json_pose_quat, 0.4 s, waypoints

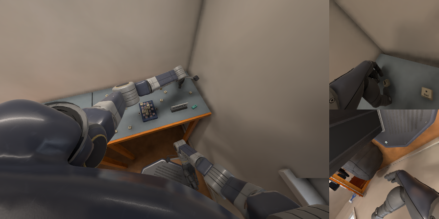R 108 -149 656, -73 -62 27, -19 -19 -96, 96, tips 15 -12 123, 21 106 124, 4 106 125, -13 107 122, -28 104 102. L 704 116 810, 6 1 -100, -99 -11 -6, 20, tips 17 -22 106, 17 -71 108, 6 -44 74, -10 -40 66, -21 -39 60. Base. Camera 98 24 1438, 48 18 -86, 34 -94 0
{"right": {"position": [0.108, -0.149, 0.656], "rotation": [0.326, -0.260, -0.546, 0.727], "gripper": 0.096, "thumb": [0.015, -0.012, 0.123], "index": [0.021, 0.106, 0.124], "middle": [0.004, 0.106, 0.125], "ring": [-0.013, 0.107, 0.122], "little": [-0.028, 0.104, 0.102]}, "left": {"position": [0.704, 0.116, 0.810], "rotation": [0.021, -0.745, 0.667, -0.020], "gripper": 0.020, "thumb": [0.017, -0.022, 0.106], "index": [0.017, -0.071, 0.108], "middle": [0.006, -0.044, 0.074], "ring": [-0.010, -0.040, 0.066], "little": [-0.021, -0.039, 0.060]}, "base": [0.000, 0.000, 0.000]}

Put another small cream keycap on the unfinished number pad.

{"left": {"position": [0.703, 0.116, 0.803], "rotation": [0.021, -0.748, 0.664, -0.020], "gripper": 0.014, "thumb": [0.017, -0.027, 0.106], "index": [0.017, -0.066, 0.108], "little": [-0.021, -0.039, 0.059]}}
